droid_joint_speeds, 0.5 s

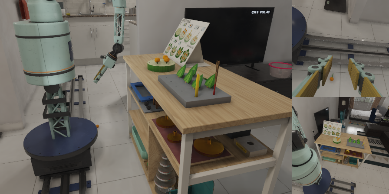R joints -42 83 106 62 33 -18, 292 453 492, -60 10 -79, 9 99 6, 46. Torso joints 167. Camera 218 -1436 1119, 25 88 -40, 96 -27 0

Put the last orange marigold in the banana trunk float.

[0.02, 0.37, -0.37, -0.01, -0.03, 0.21, 0.74, 0.000]
